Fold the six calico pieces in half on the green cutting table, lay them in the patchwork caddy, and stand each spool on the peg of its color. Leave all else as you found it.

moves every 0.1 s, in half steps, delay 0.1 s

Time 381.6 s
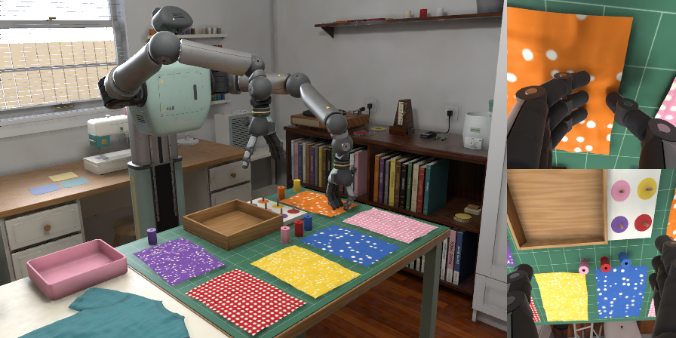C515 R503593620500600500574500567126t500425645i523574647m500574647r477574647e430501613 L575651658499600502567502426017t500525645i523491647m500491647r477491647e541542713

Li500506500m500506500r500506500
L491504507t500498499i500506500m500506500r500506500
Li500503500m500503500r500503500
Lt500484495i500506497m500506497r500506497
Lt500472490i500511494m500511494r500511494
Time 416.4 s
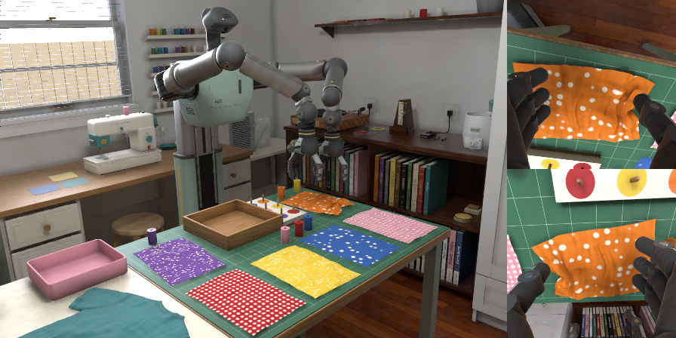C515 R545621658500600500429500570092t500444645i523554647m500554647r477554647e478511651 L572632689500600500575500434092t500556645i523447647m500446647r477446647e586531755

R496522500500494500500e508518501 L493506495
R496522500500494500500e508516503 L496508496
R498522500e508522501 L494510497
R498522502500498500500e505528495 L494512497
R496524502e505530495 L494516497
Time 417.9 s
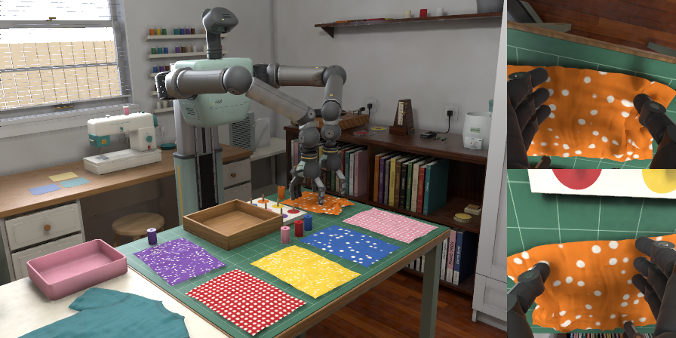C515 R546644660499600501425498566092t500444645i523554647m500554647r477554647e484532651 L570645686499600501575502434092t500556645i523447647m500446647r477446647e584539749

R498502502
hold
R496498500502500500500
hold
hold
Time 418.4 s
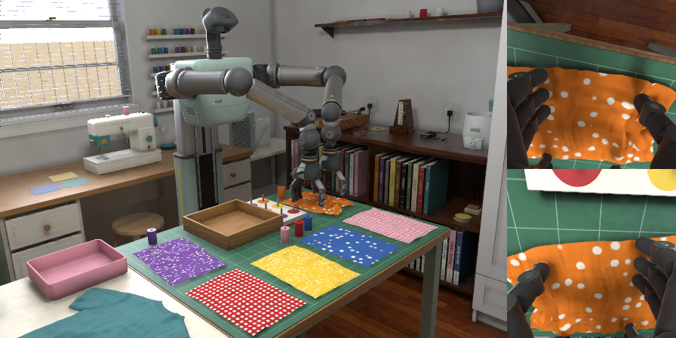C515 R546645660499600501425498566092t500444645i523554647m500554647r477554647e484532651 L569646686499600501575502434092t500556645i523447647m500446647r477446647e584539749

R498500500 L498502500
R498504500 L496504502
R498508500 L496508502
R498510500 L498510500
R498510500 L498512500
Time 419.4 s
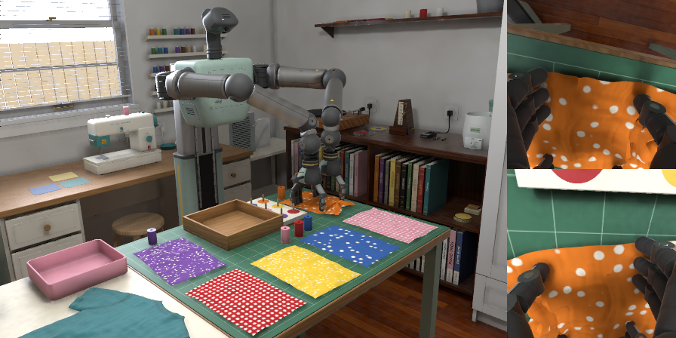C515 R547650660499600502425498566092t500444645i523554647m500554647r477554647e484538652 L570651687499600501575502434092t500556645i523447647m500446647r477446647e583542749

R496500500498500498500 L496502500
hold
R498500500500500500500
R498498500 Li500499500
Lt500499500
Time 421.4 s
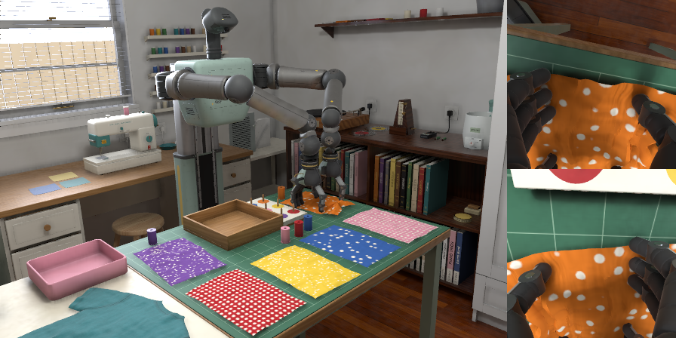C515 R547650660499600501425499566082t500447645i523546647m500547647r477547646e484538652 L569651687499600501575502434085t500554645i523451646m500451646r477454646e583543749

Rt500506500i500495500m500495500r500495500 Lt500494500i500506500m500506500r500506500
Rt500506500i500495500m500495500r500495500 Lr500506500
R498502500t500506500i500495500m500495500r500495500 L500502500t500494501i500506501m500506501
Rt500506500i500495500m500495500r500495500 Lt500494501i500506501m500506501r500505501
Ri500495500m500495500r500495500 Lt500494500r500505500
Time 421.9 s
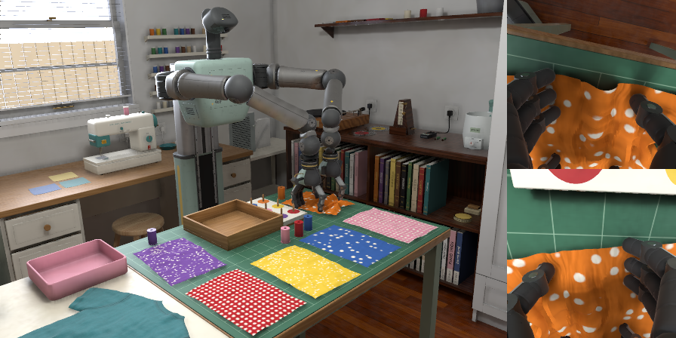C515 R547650660499600501425499566075t500451645i523539647m500543647r477543646e484538652 L569651687498600501575502434078t500551645i523455646m500455646r477460646e583543749

Rt500506500i500495500m500495500r500495500 Lt500494500i500505500m500505500r500505500
Ri500495500m500495500r500495500 Li500505500m500505500r500505500
Rt500505500i500495500m500495500r500495500 Lt500495500r500505500
Rt500506500i500495500m500495500r500495500 Lt500495500i500505500m500505500r500505500
Ri500495500m500495500r500495500 Lt500495500r500505500
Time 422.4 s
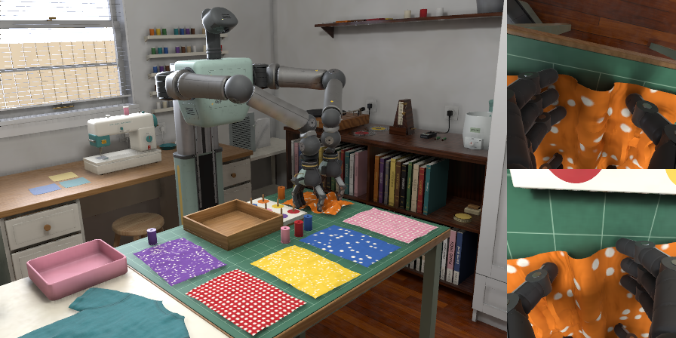C515 R547650660499600501425499566066t500455645i523532647m500538647r477539647e484538652 L569651687498600501575502434071t500546645i523457647m500457647r477466646e583543749

Rt500505500i500495500m500495500r500495500 Lt500495500i500505500m500505500r500505500
Rt500505500i500495500m500495500r500495500 Lt500495500i500505500m500505500r500505500
Rt500505500i500494500m500495500r500495500 Lt500495500i500505500m500505500r500505500
Rt500505500i500494500m500495500r500495500 Lt500495500i500505500m500505500r500505500
Rt500505500i500494500m500495500r500495500 Lt500495500i500505500m500505500r500505500
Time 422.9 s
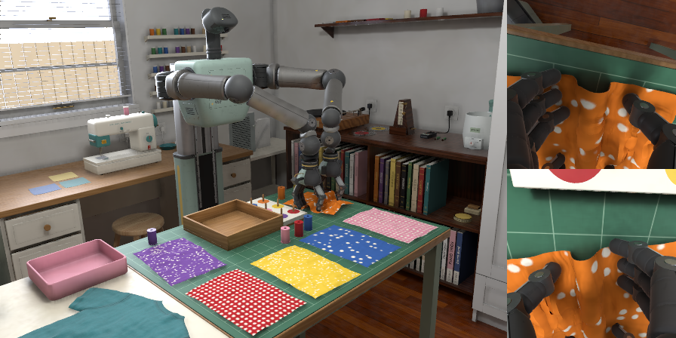C515 R547650660499600501425499566060t500458645i523526647m500535647r477536647e484538652 L569651687498600501575502434064t500543645i523460647m500461647r477469647e583543749

Rt500505500i500494500m500495500r500495500 Lt500495500i500505500m500505500r500505500
Rt500505500i500494500m500495500r500495500 Lt500495500i500505500m500505500r500505500
Rt500505500i500494500m500495500r500495500 Lt500495500i500505500m500505500r500506500
Rt500505500i500494500m500495500r500495500 Lt500495500i500505500m500505500
Rt500505500i500494500m500494500r500495500 Lt500495500i500505500m500505500r500501500
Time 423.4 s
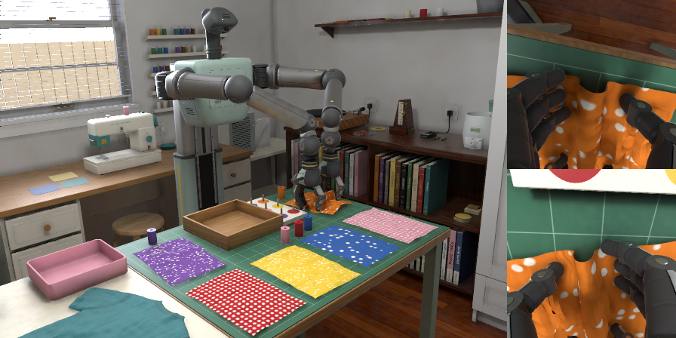C515 R547650660499600501425499566053t500461645i523517647m500531647r477532647e484538652 L569651687498600501575502434055t500539645i523465647m500466647r477470647e583543749

Rt500505500i500494500r500494500 Lt500495500i500505500m500505500
Rt500505500i500494500m500494500 Lt500495500i500505500m500506500
Rt500505500i500494500m500494500r500494500 Lt500495500i500506500
Rt500505500i500494500m500494500r500494500 Lt500495500m500506500
Rt500505500i500494500m500493500r500494500 Lt500495500i500506500m500506500
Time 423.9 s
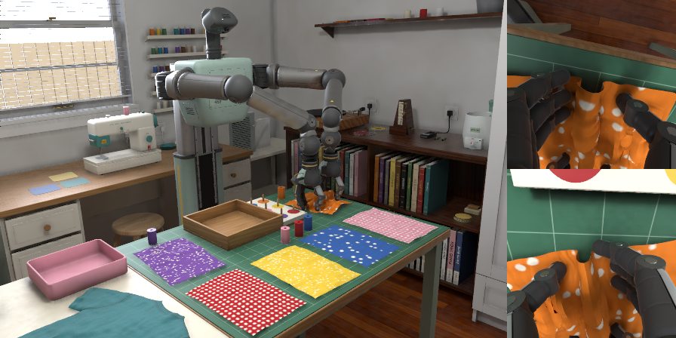C515 R547650661499600501425499566046t500464645i523508647m500528647r477527647e484538652 L569651687498600501575502434046t500535645i523469647m500471647r477470647e583543749

Rt500506499i500494499m500493499r500493499 Lt500495500m500506500
Ri500494499m500498499r500493499 Lt500495499i500506499m500507499
Rt500505500r500494500 Lt500494499i500507499m500502499
Rt500505500r500495500
Rm500499499r500495500 Lt500495500i500505500
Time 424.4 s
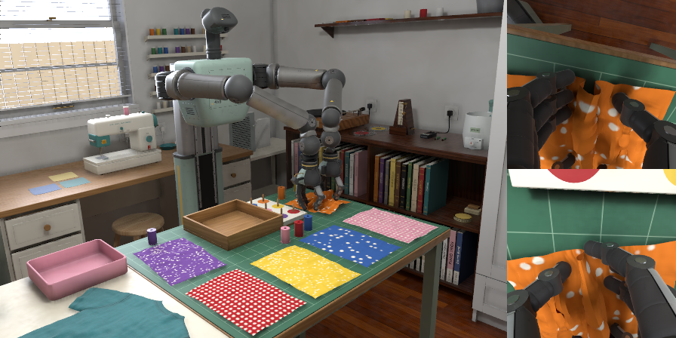C515 R547650660499600501425499566039t500470645i523500646m500526647r477520647e484538652 L569651687498600501575502434040t500530645i523477646m500473647r477470647e583543749

Rt500505500r500494499 Li500505500m500501500
Rt500505500r500498499 Lt500496500i500505500
Rt500505500 Lt500495500i500505500r500501499
Rt500505500 Li500505500
Rt500505500 Lt500495500i500505500
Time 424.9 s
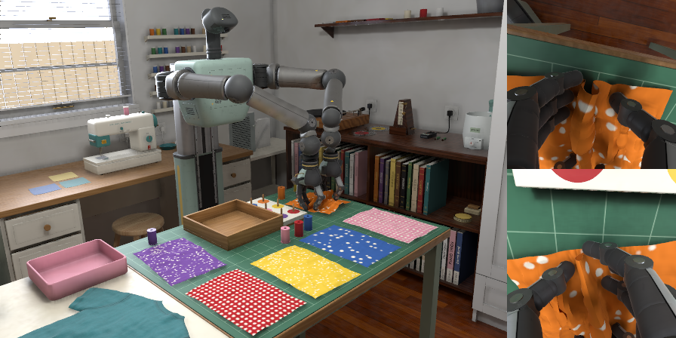C515 R547650660500600501425499566035t500473645i523500646m500526646r477517646e484538652 L570651686499600501575502434037t500528645i523483647m500473647r477469647e583543749

Rt500505500 Lt500495500i500505500
Rt500506499 Lt500495500i500505500m500501500
Lt500494500i500505500
Rt500506499 Li500505500
Lt500493500i500505500
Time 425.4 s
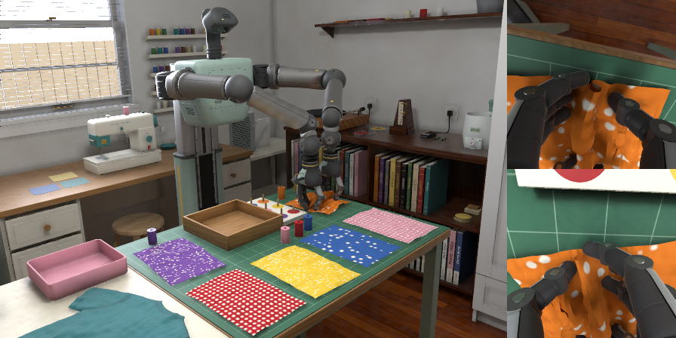C515 R548650660500600500425500566033t500475645i523500646m500526646r477518646e484538652 L570651686499600500575501434036t500526646i523491647m500473647r477470646e583542749

Lt500493499i500505500
Rt500506500 Lt500492499i500505500
Li500505500
Lt500492499i500505500
Rt500507499
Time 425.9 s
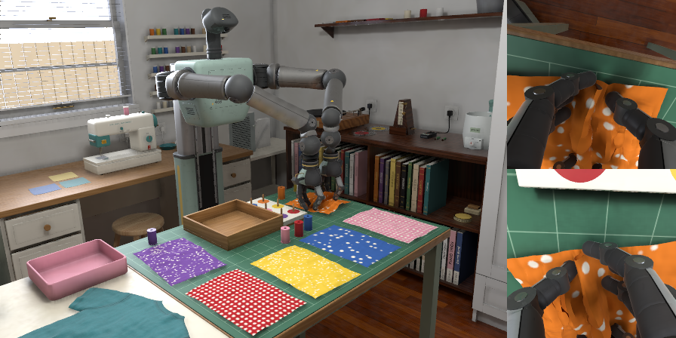C515 R548650660500600500425500566032t500477646i523500646m500526646r477518646e484538652 L570651686500600500575501434033t500524646i523497647m500473647r477470646e583542749

Rt500507499 Lt500493499
Rt500507499 Lt500493499
Rt500507499 Lt500493499
Rt500507499
Lt500493500
Rt500507499
Lt500493499
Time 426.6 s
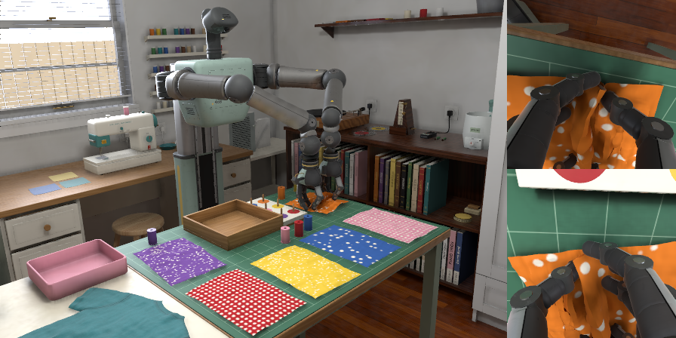C515 R548650660500600500425500566026t500483645i523500646m500526646r477518646e484538652 L570651686500600500575500434028t500519646i523500647m500473647r477470646e583542749

Rt500506499 Lt500491499
Rt500506499
Lt500491499
Rt500506499 Lt500491499
Lt500491499
Rt500506499 Lt500491499
Lt500490498
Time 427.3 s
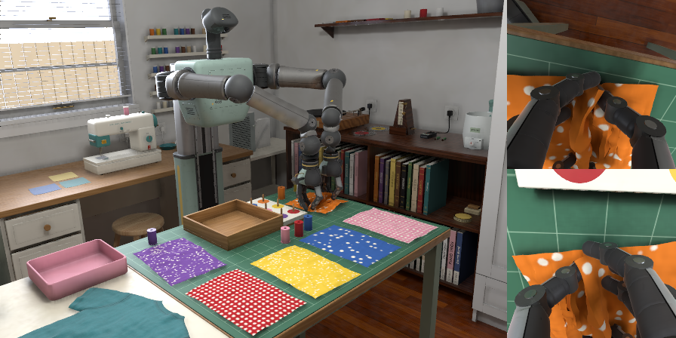C515 R547650660500600500425499566021t500487645i523500646m500526646r477518646e484538652 L570651686500600500575500434022t500513647i523500647m500473647r477470646e583542749

Rt500505500 Lt500490498
Rt500505500 Lt500492498
Lt500494497i500502499m500503499r500502500
Rt500506499 Lt500491496i500504498m500505499r500504500
Rt500507499 Lt500492496
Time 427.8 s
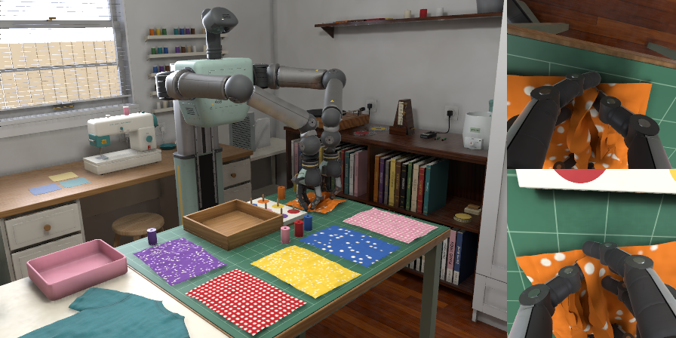C515 R548650660500600500425500566019t500490646i523500646m500526646r477518646e484538652 L570651686499600501575501434012t500505645i523501646m500475646r477471646e583542749

Rt500507499
Rt500507499
Rt500503498r500499500
Rt500506497i500497499m500497500r500497500 Lm500501500
Rt500507497m500496500
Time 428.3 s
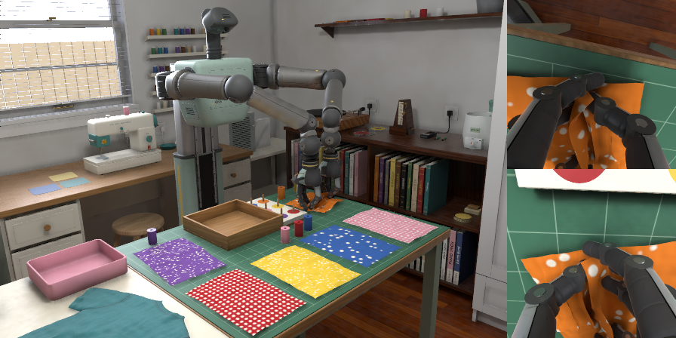C515 R547650660500600500425499566014t500494645i523500646m500526646r477517646e484538652 L569651687498600501575502434005t500500642i523503645m500477646r477474646e583543749

Ri500497499r500497499
Rt500504498
Rt500503499r500498500
Rm500498500
hold
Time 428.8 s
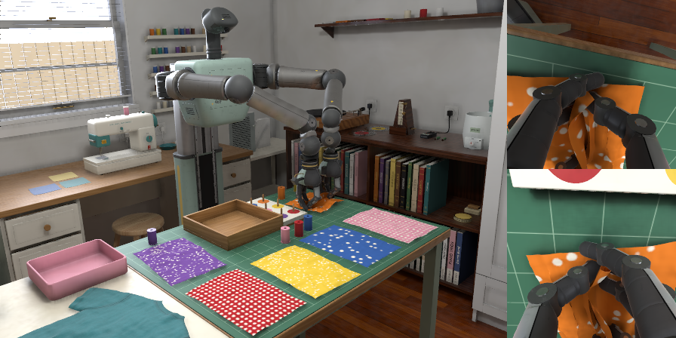C515 R547650660499600501425498566005t500501642i523497645m500523646r477514646e484538652 L569651687498600501575502434005t500500642i523503645m500478646r477474646e583543749

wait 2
Rm500498500r500499500
hold
R498500500
R498498500 L498500500
R500496498 L498496500
R498490498t500501500r500499500 L498492500
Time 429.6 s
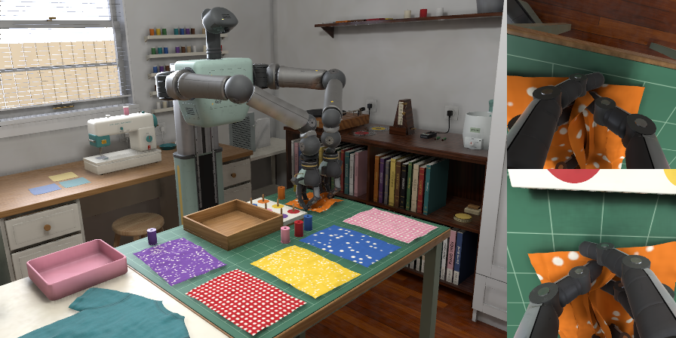C515 R547650660499600501425498566003t500502642i523497645m500522646r477513646e484538652 L569651687498600501575502434004t500500642i523503645m500478646r477474646e583543749

R498484500 L498486500
R496482502 L498480502
R496478502m500499500 L498476500
R498476498r500499500 L498474500r500501500
R500474496 L500474498
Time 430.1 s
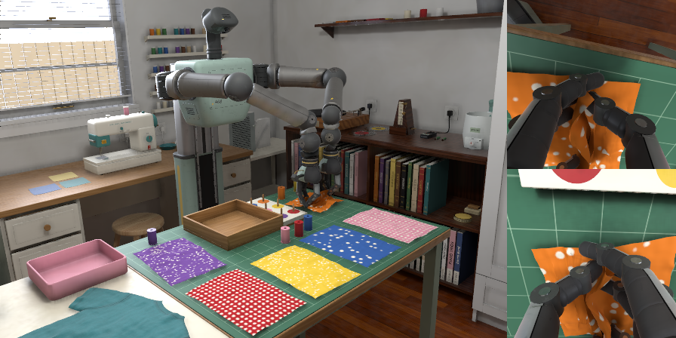C515 R547645660499600501425499566001t500502642i523497645m500521646r477512646e483535651 L569646687499600501575502434003t500499642i523503645m500478646r477474646e584540750

R502470496t500501500 L504472496500502498500
R504466496500502498500 L505466493m500501500
R503464494 L507464493
R503464492500502500500m500499500 L507464491498502500500
R505468493500502500500 L507466491
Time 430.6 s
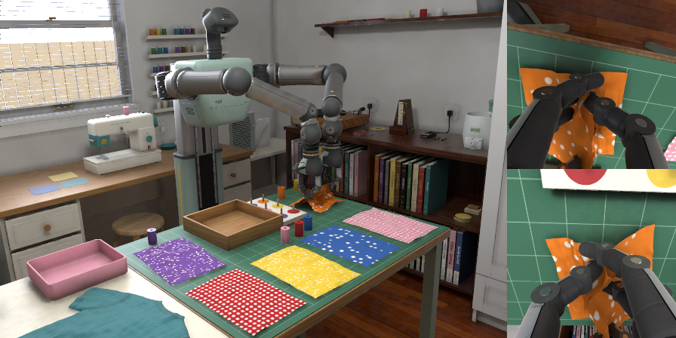C515 R549637659499600501426499567000t500503642i523497645m500521646r477511646e482530650 L572638685499600500574501433003t500499642i523503645m500479646r477475646e584535751

R505472495 L505472493500502498500t500499500
R502478496498502500500r500499500 L504478496
R500484496 L502484496
Lt500505503i500497502m500499501
Li500494502m500502501r500503501
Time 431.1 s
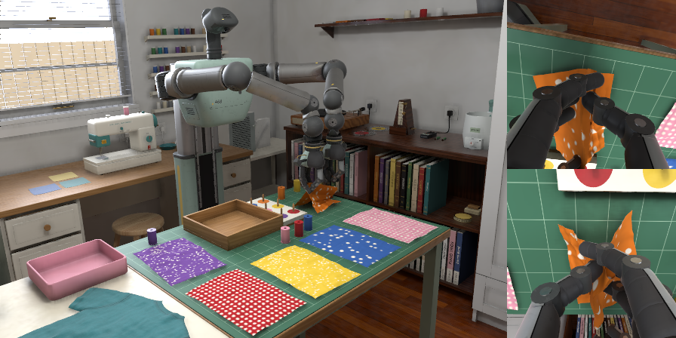C515 R550632658499600500427500568000t500503642i523497645m500521646r477511646e483527651 L573633683500600500573500432003t500499642i523503645m500479646r477475646e584533750

Lt500506503i500493502m500503501r500504501
Lt500504501i500495500m500504500r500504500
L496498500m500505500r500506500
Lm500505500r500506500
Lm500505500r500505500
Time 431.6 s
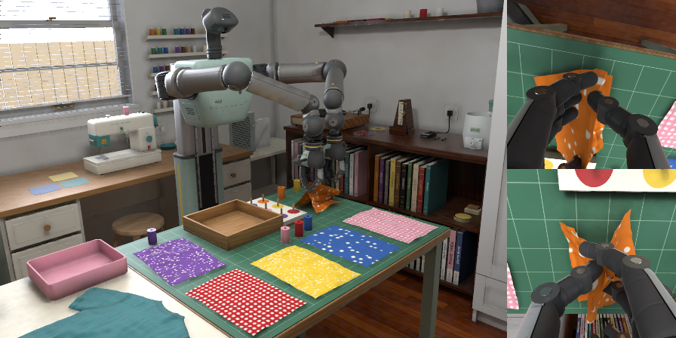C515 R550632658499600500427500568000t500503642i523497645m500521646r477511646e483527651 L573633683500600500573500432003t500505645i523496646m500484647r477481647e584533750

L496498502m500505500r500506500
Lm500505500r500506500
Lm500505500r500505500
R496498500500500498500 Lm500505500r500506500
Lm500506500r500506500
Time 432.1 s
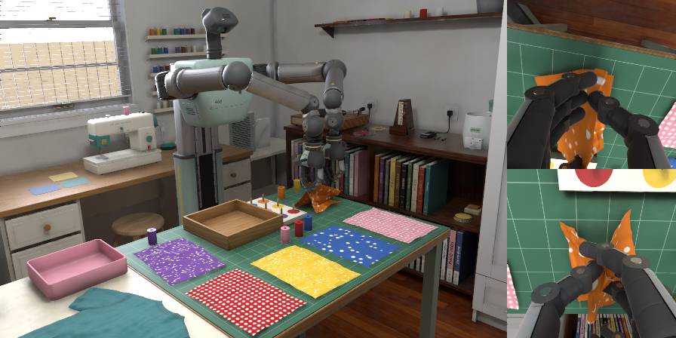C515 R550632658500600500427500568000t500503642i523497645m500521646r477511646e482527651 L573633684500600500573500432000t500506645i523496646m500490647r477488647e584533750

Lm500506499r500506499
Lm500502499r500501499
Lt500497499i500501500m500502499r500500499
Lt500502499i500495500m500497499r500495500
L498498498t500515500i500484501m500487500r500486501
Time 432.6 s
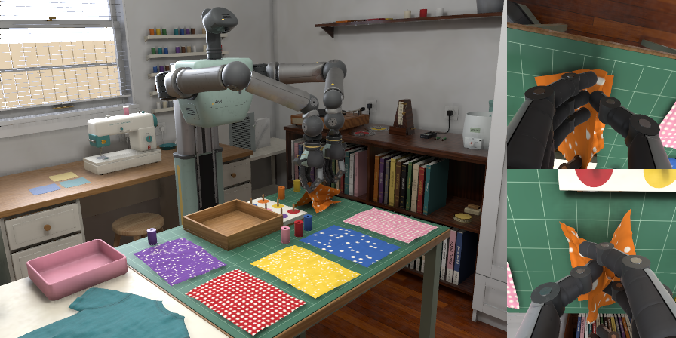C515 R550632658500600500427500568000t500503642i523497645m500521646r477511646e482527651 L573633684500600500573500432000t500506645i523496646m500491647r477492646e584533750

L498498496500502500500t500524500i500475500m500482499r500480500
L498500496t500523500i500478500m500482499r500482500
L499502494500502500500t500515500m500488500r500488500
L499504494500504500500i500494500m500494500
L498506496
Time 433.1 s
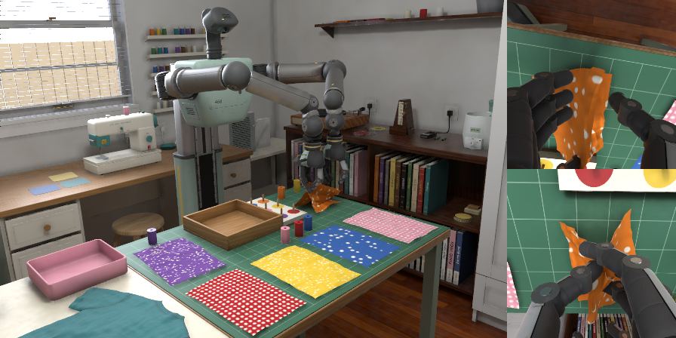C515 R550632658500600500427500568000t500503642i523497645m500521646r477511646e482527651 L573634682500600500572500431041t500530645i523471647m500471647r477471646e583533749

L498506496
L498508496
L498508498500502500500
L498510498
L496514498
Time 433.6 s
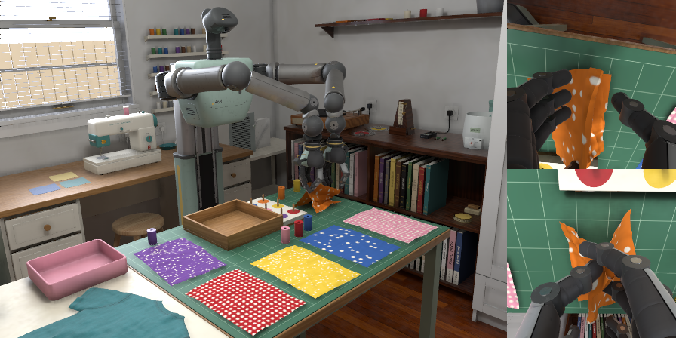C515 R550632658500600500427500568000t500503642i523497645m500521646r477511646e482527651 L573637681500600500571501430043t500531645i523470647m500470647r477470647e583535748

L496518500
L498522500
L498524500
L496522500
L496516500
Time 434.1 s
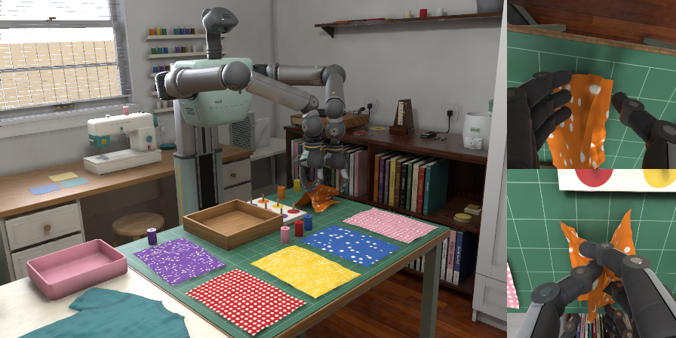C515 R550632658500600500427500568000t500503642i523497645m500521646r477511646e482527651 L573643681500600500571501430043t500531645i523470647m500470647r477470647e582538747

L498512500
L498506500
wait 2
Lt500498500i500501500m500501500r500501500
Lt500494500i500505500m500505500r500505500
hold
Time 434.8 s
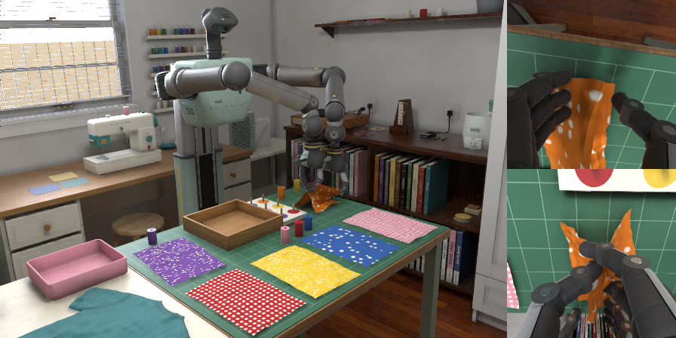C515 R550632658500600500427500568000t500503642i523497645m500521646r477511646e482527651 L573645681500600500571501430041t500530645i523472647m500472647r477471647e582540746

Lt500494500i500505500m500505500r500505500
Lt500494500i500505500m500505500r500505500
Lt500494500i500505500m500505500r500505500
Lt500494500i500505500m500505500r500505500
Lt500494500i500505500m500505500r500505500
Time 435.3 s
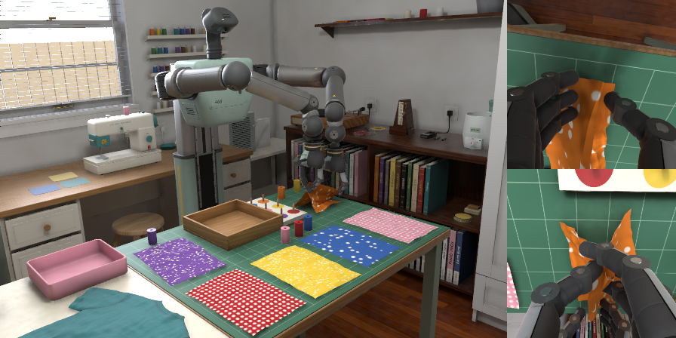C515 R550632658500600500427500568000t500503642i523497645m500521646r477511646e482527651 L573645681500600500571501430024t500521645i523479647m500479647r477479646e582540746

Lt500494500i500505500m500505500r500505500
Lt500494500i500505500m500505500r500505500
Lt500494500i500505500m500505500r500505500
Lt500494500i500505500m500505500r500505500
Lt500494500i500505500m500505500r500505500
